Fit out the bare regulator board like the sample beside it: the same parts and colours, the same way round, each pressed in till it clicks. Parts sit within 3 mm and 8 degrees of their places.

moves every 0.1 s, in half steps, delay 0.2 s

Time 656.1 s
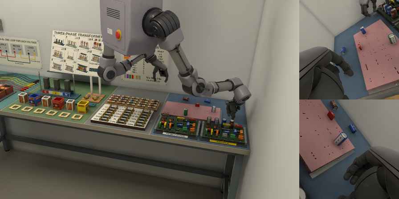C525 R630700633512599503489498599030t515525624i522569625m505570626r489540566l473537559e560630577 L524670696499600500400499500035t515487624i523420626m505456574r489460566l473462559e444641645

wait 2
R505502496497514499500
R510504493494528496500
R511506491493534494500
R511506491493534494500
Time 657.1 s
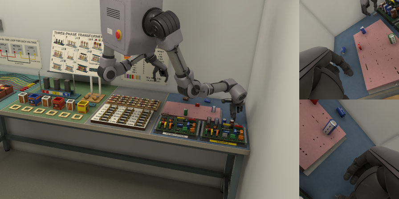C525 R633701630514599493518504598030t515525624i522569625m505570626r489540566l473537559e554633577 L524670696499600500400499500035t515487624i523420626m505456574r489460566l473462559e444641645

R513506490491534495500
R513506490491534495500
R510512493493530494500
R506520495496524495500
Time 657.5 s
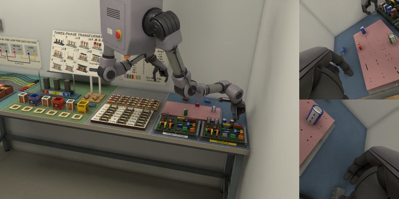C525 R636702627514598484543508590030t515525624i522569625m505570626r489540566l473537559e550634580 L524670696499600500400499500035t515487624i523420626m505456574r489460566l473462559e444641645

R505524496
R503520497499504498500
R502512499
hold
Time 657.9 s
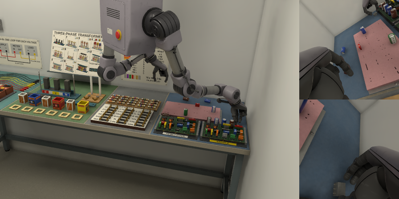C525 R638706626514597479558510581030t515525624i522569625m505570626r489540566l473537559e550633582 L524670696499600500400499500035t515487624i523420626m505456574r489460566l473462559e444641645

hold
hold
hold
R500500504
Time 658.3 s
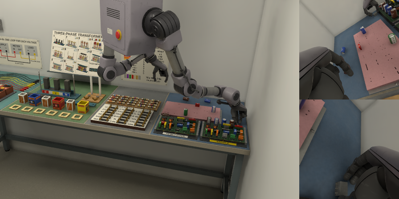C525 R638707626514597478558510581030t515525624i522569625m505570626r489540566l473537559e550633583 L524670696499600500400499500035t515487624i523420626m505456574r489460566l473462559e444641645

R501500508
R502500510
R502502510
R502500510
R503500512
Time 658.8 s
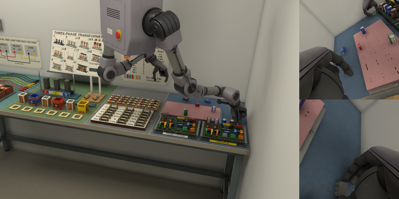C525 R638707627514597478558510581030t515525624i522569625m505570626r489540566l473537559e550633584 L524670696499600500400499500035t515487624i523420626m505456574r489460566l473462559e444641645

R503500512
R502500510
hold
hold
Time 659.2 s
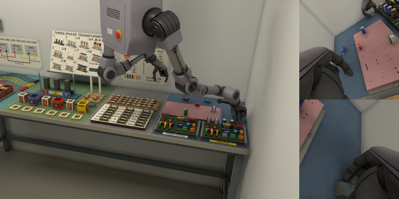C525 R639708630514597478558510581030t515525624i522569625m505570626r489540566l473537559e552631586 L524670696499600500400499500035t515487624i523420626m505456574r489460566l473462559e444641645

hold
hold
hold
R502500499
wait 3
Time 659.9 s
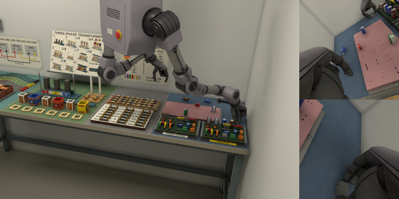C525 R639708630514597478558510581030t515525624i522569625m505570626r489540566l473537559e552631586 L524670696499600500400499500035t515487624i523420626m505456574r489460566l473462559e444641645

R499484498
R497466493
R486450482
R477444473
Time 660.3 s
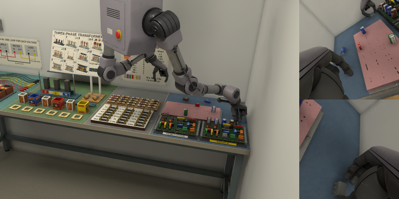C525 R639705630514597478558509581030t515525624i522569625m505570626r489540566l473537559e552631586 L524670696499600500400499500035t515487624i523420626m505456574r489460566l473462559e444641645

R482464480
R492486493
hold
R501500502
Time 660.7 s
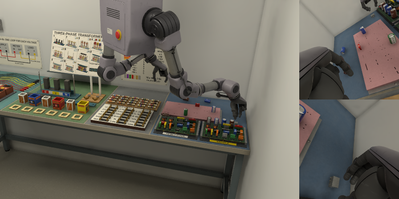C525 R636696626514597479558509581030t515525624i522569625m505570626r489540566l473537559e545635581 L524670696499600500400499500035t515487624i523420626m505456574r489460566l473462559e444641645

hold
hold
R463480486504494505500
R425460470508490507500
R403454460510486508500
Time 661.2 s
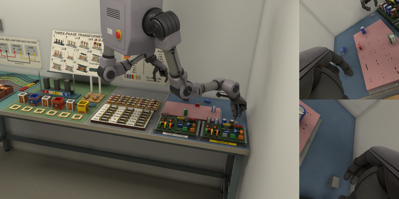C525 R636696626514597478558510581030t515525624i522569625m505570626r489540566l473537559e545635581 L524670696499600500400499500035t515487624i523420626m505456574r489460566l473462559e444641645

R407454463511486510500
R409450464509486511500
R409450464509486511500
R405452464512486512500
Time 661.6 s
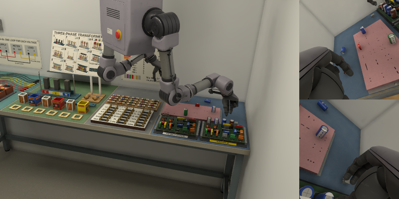C525 R618687619511599486550506586030t515525624i522569625m505570626r489540566l473537559e530641570 L524670696499600500400499500035t515487624i523420626m505456574r489460566l473462559e444641645

R407452463512486512500
R409452462509486511500
R414454464509486511500
R444472479 L500500500
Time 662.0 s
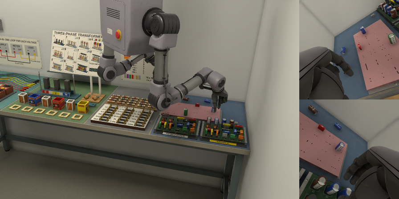C525 R600678613505600494542503591030t515525624i522569625m505570626r489540566l473537559e517642558 L524670696499600500400499500035t515487624i523420626m505456574r489460566l473462559e444641645

hold
R498500501501498502500
hold
hold
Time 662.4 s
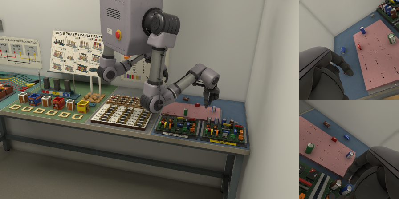C525 R586670608501600499535500594030t515525624i522569625m505570626r489540566l473537559e509641551 L524670696499600500400499500035t515487624i523420626m505456574r489460566l473462559e444641645

hold
hold
B500500497
B502499488
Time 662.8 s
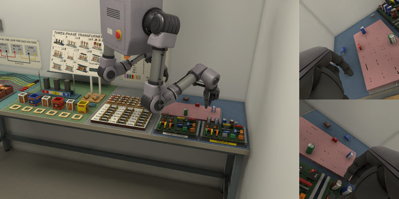C525 R586670608500600500535500594030t515525624i522569625m505570626r489540566l473537559e510641550 L524670696499600500400499500035t515487624i523420626m505456574r489460566l473462559e444641645

B505498474
R503498501 B509497461
B511495449
B513494440
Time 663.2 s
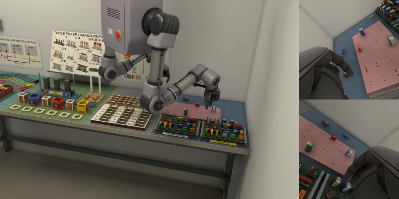C525 R587670604500600500538500593030t515525624i522569625m505570626r489540566l473537559e509641549 L529670694499600500400499504035t515487624i523420626m505456574r489460566l473462559e447641646

B514494432
B515494426
B516493425
B516493427
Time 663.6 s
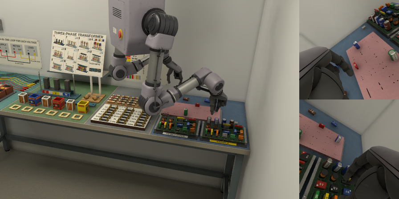C525 R592670586500600500553500585030t515525624i522569625m505570626r489540566l473537559e506641546 L550670685499600501402499521035t515487624i523420626m505456574r489460566l473462559e462641652

B515494429
B513494434
B511495443
B510496452
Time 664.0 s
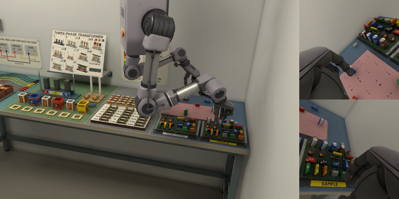C525 R594670563500600500571500570030t515525624i522569625m505570626r489540566l473537559e501641542 L576670668499600501409499542035t515487624i523420626m505456574r489460566l473462559e481641656

B508497465
B505498477
B502499491
hold
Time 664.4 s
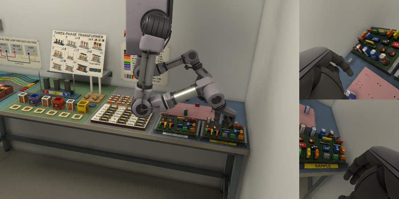C525 R592670547500600500581500559030t515525624i522569625m505570626r489540566l473537559e497641541 L589670655500600501417499555035t515487624i523420626m505456574r489460566l473462559e494641656

hold
hold
hold
L521514488501514493500t500498500i500502500
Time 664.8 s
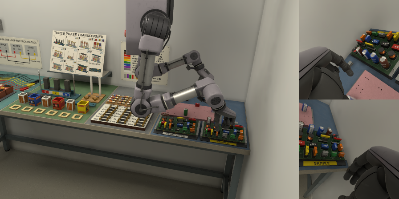C525 R591670546500600500581500558030t515525624i522569625m505570626r489540566l473537559e496641541 L590670653500600501417499556035t515487624i523420626m505456574r489460566l473462559e496641656

L543530479504528485500t500495500i500505500
L555536471504532480500
L551534473504532480500t500496500i500505500
L549534473505532482500t500496500
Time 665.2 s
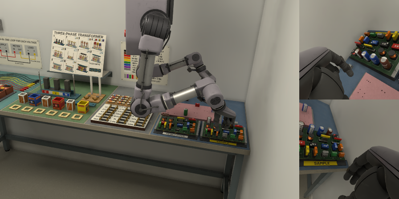C525 R591670546500600499581500558030t515525624i522569625m505570626r489540566l473537559e496641541 L595673651505600502424503565032t515486624i523422626m505456574r489460566l473462559e499642655

L550534475505532482500t500498500i500503500
L552534474504532480500t500494500i499507499m500500498r500500499l500500499
L550534475504532480500t500499500i500501500m500500501r500500501l500501500
L549536473505532482500i500499500m500500501
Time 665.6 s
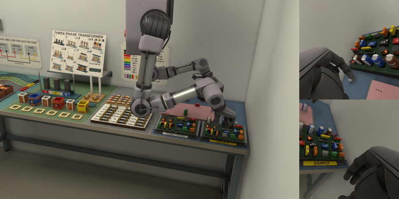C525 R591670546500600499581500558030t515525624i522569625m505570626r489540566l473537559e496641541 L607681645519598502442509581025t515481624i523427626m505456574r489460566l473462559e507642652

L551536473505532482500m500500501r500500501l500500501
L550534475504532480500
L551536477504534480500
L551536477504532480500
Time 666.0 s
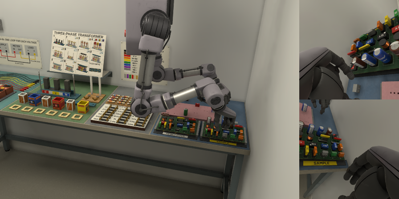C525 R592670545500600499581500558030t515525624i522569625m505570626r489540566l473537559e496641541 L618688639532595500465512593023t515480624i523428625m505456574r489460566l473463559e518642651

L552534474505532482500
L552534474505532482500
L549532478505532482500
L529520487503520488500
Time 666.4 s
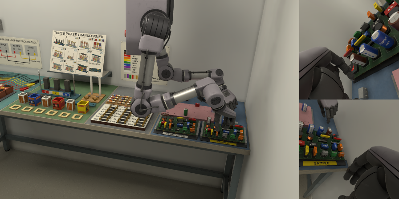C525 R591670546500600499581500558030t515525624i522569625m505570626r489540566l473537559e496641541 L630696633544589493490512599023t515480624i523428625m505456574r489460566l473462560e531639652

hold
hold
hold
L498524501500496500500
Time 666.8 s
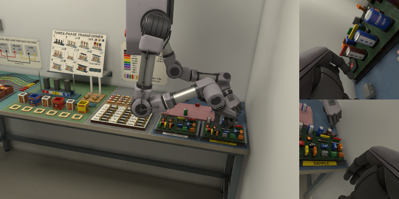C525 R592670546500600499581500558030t515525624i522569625m505570626r489540566l473537559e497641541 L637700630551585488506510599023t515480624i523428625m505456574r489460566l473462560e541636652

L495546502
L496544502500496500500
L504526500
L504512498
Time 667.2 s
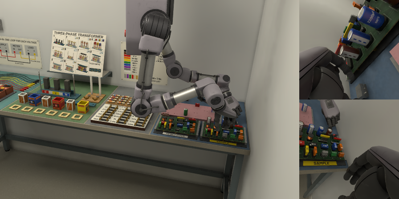C525 R591670545500600499581500558030t515525624i522569625m505570626r489540566l473537559e497641541 L636705630551586489505511599023t515480624i523428625m505456574r489460566l473462560e542636652

hold
hold
Lt500498500i500501500
Lt500495500i500504500
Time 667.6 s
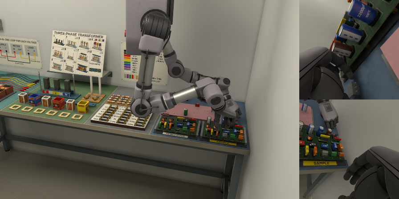C525 R592670546500600499581500558030t515525624i522569625m505570626r489540566l473537559e497641541 L637709630551585489503511599023t515480624i523428625m505456574r489460566l473462560e543635652

Li500504500
L500502500t500496500i500505500
Lt500496500i500505500
Li500505500
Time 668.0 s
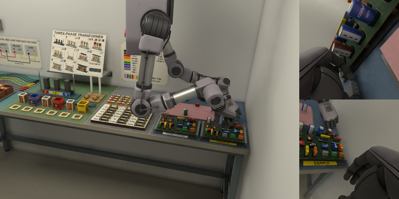C525 R591670546500600499581500558030t515525624i522569625m505570626r489540566l473537559e497641541 L636709630551585489503510599017t515475624i522431625m505456574r489460566l473462560e543635652

Lt500496500i500505500
Lt500496500i500505500
Lt500499500i500502500
Lt501494499i500506498m500500498r500500498l500500499
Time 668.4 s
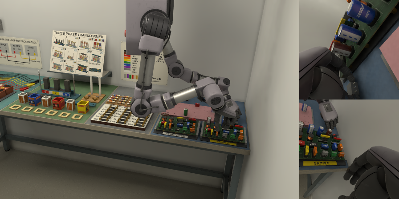C525 R591670546500600499581500558030t515525624i522569625m505570626r489540566l473537559e497641541 L636709630551585489503510599011t515472624i522436626m505456574r489460566l473462560e543635652

Lt501489497i499511496m500500497r500500497l500500497
Lt501487496i499512495m500500497r500500497
Lt502486496i499513496m500500497r500500497l500500497
Lm500500497r500500497l500500498
Lm500500497r500500497l500500498
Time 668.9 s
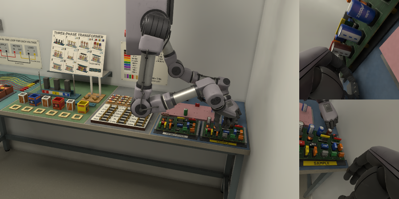C525 R591670546500600499581500558030t515525624i522569625m505570626r489540566l473537559e497641541 L636709630551585489503510599009t514471624i522438625m505456572r489460564l473462557e543635652

Lm500500497r500500497l500500498
hold
R499498503503498501500 L500496500m500500497r500499497l500499498
R500490515511494506500 L497480499
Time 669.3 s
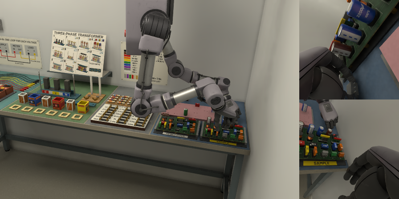C525 R591670546500600499581500558030t515525624i522569625m505570626r489540566l473537559e497641541 L637709630551585489503510599009t514471624i522438626m505456567r489460559l473462555e544635652

R500482530519488509500 L492464497498502501500m500500497r500499498l500499498
R501478537525486511500 L479450492488508503500
R499478538525484513500 L464442488477514504500t504487497m500499498r500499499l500499498
R499476538528484514500 L453442484471518504500
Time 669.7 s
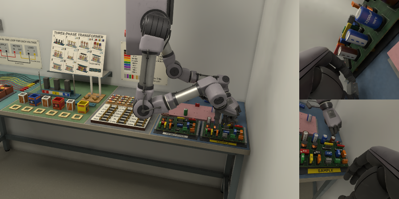C525 R591667550495599509578498563030t515525624i522569625m505570626r489540566l473537559e499642538 L635704629550585487505512599009t514471624i522438626m505456564r488458557l473461552e541636652

R499478538528486514500 L452444482469518505500
R499478538525486513500 L452446480468518506500
R499478538525484513500 L451446483468520506500
R499478538527484512500 L452446482468520506500
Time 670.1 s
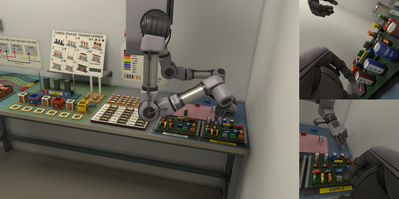C525 R591662559484595527571492570030t515525624i522569625m505570626r489540566l473537559e505641532 L625691625544582464516532593010t515471624i522438626m505455563r488458556l472460551e534638657

R501478537527486512500 L452446480468520506500
R501478537525486513500 L451446478468520506500
R500478539525484513500 L450448481468518506500
R500480539527484512500 L452448480468518506500
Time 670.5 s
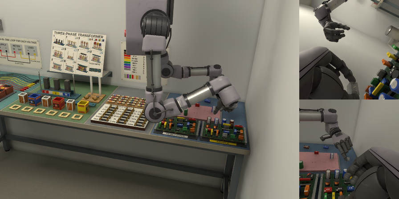C525 R590657568472586542563484576030t515525624i522569625m505570626r489540566l473537559e512641529 L614679620535573441526553581010t515471624i522438626m505455563r488458556l472460551e529639663

R500480539528486514500 L451446478468520506500
R502480539526486515500 L453446477468520506500
R502480539525486513500 L453448479468520506500
R501478541527484512500 L452448480468520506500
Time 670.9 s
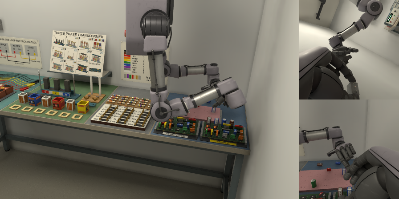C525 R590652577458573554557474578030t515525624i522569625m505570626r489540566l473537559e518641530 L603667614522558422534571562010t515471624i522438626m505455563r488458556l472460551e526640666

R500480539525484513500 L453450477468518506500
R500480539525486513500 L452448476468518506500
R500480539525486511500 L454448477469520505500
R500482539525486511500 L453450477469520505500
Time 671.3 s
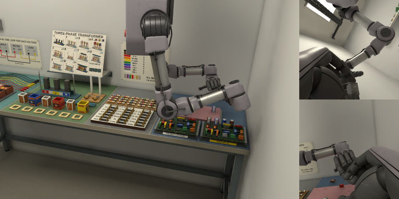C525 R590647586445557561550464579030t515525624i522569625m505570626r489540566l473537559e525641535 L592654609509539408537584539010t515471624i522438626m505455563r488458556l472460551e523640666

R500482539525486511500 L455454478469518505500
R500488524515492509500 L472472486482512504500
hold
L499498498
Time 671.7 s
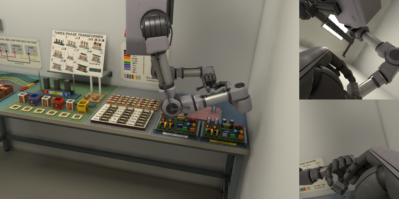C525 R589642594435541564545454576030t515525624i522569625m505570626r489540566l473537559e530640542 L582644605495518402538591515010t515471624i522438626m505455563r488458556l472460551e519641662

hold
hold
hold
R481498515502500504500
R462496528503502507500
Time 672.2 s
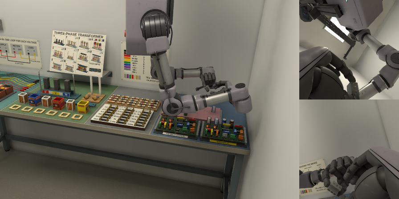C525 R589642594435541564546454576030t515525624i522569625m505570626r489540566l473537559e531640543 L581643604494518402537592514010t515471624i522438626m505455563r488458556l472460551e519641661

R462500528503502507500
R476504520
R491504509
hold
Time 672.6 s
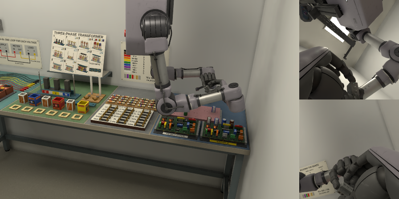C525 R583642599434537565548454575030t515525624i522569625m505570626r489540566l473537559e525641547 L581643604494518402537592514010t515471624i522438626m505455563r488458556l472460551e519641661

R500500500
Rt500502500i500498500m500497500
Rt500505500i499495500m500494500
Ri499494500
Rt500504500i499494500m500494499
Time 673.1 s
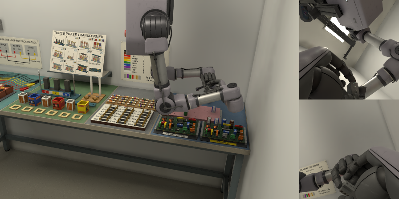C525 R582642600434537565548454575029t515525624i522569625m505569626r489540566l473537559e523641549 L581643604494518402537592514010t515471624i522438626m505455563r488458556l472460551e519641661

Rt500504500i499494499m500494499
Ri499494500m500494500
Rt500504500i500495500m500495500
Rt500506499i500497499m500497499
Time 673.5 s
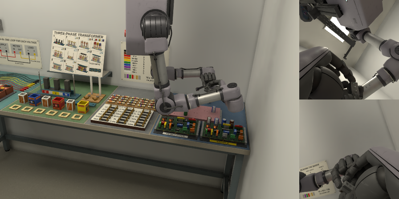C525 R582642600434537565548454575018t515530624i522562626m505562625r489540566l473537559e523641549 L581643604494518402537592514010t515471624i522438626m505455563r488458556l472460551e519641661

Rt502523491i499490495m500490494r500500498l500500498
Rt505537482i499482492m500483490r500500497
Rt506540478i498479490m500481489l500500497
Ri498477490m500479489r500500497 Lt501487496r500499500l500499500
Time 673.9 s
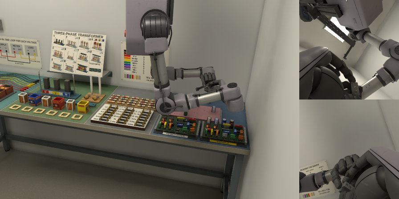C525 R582642600434537565548454575011t515533624i522559625m505559625r489540566l473537559e524641549 L581643604494518402537592514010t515471624i522438626m505455563r488458556l472460551e519641661

Rr500500497l500500498
Rm500479488l500500498
Rr500500497l500500498
Lt502490498i499510497
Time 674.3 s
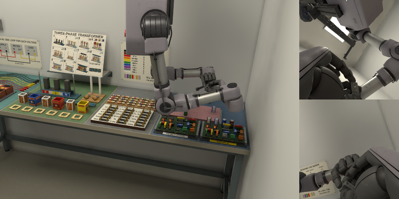C525 R582642600434537565548454575009t515535623i522559625m505559625r489540562l473537556e523641549 L581643604494518402537592514010t515471624i522438626m505455563r488457556l472460551e519641661

Rr500501497l500501498 Lt501497499i500503499
Lt500501500i500499500
hold
Rr500501498l500501498 Li500499500
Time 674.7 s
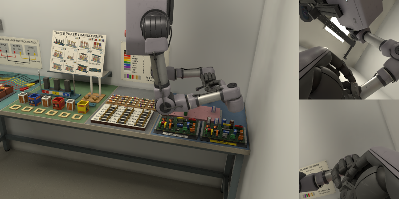C525 R582642600434537565548454575009t515535623i522559625m505559625r488540558l473538554e523641549 L581643604494518402537592514010t515472624i522438626m505455563r488457556l472459551e519641661

Lt500501500i500499500
Lt500503500i500497500
Lt500507500i500493500m500501503r500501503l500501502
Lm500500506r500502506l501502505
Lt500503500m500500506r500503507l501503506
Lm500500506r500502506l500502505
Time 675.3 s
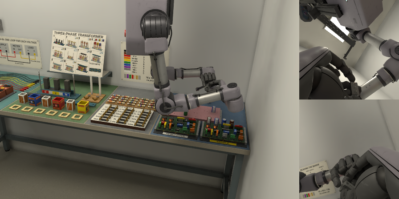C525 R582642600434537565548454575009t515535623i522559625m505559625r488542556l472539551e523641549 L581643604494518402537592514017t514476624i522433626m505455563r488457557l472460551e519641661

Lt501499500m500501505r500501504l500501504
L501500502m500501504
L500498511
L502496523r500500501
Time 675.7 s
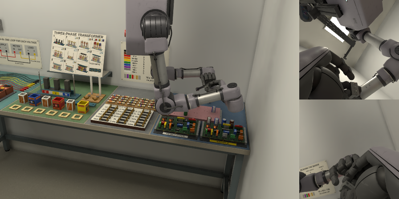C525 R582642600434537565548454575009t515535623i522559625m505559625r488542556l472539551e523641549 L581643604494518402537592514022t515479624i523429626m505456571r489460565l473463558e519641661

L501494537m500500501
L504492542
L502494530
hold
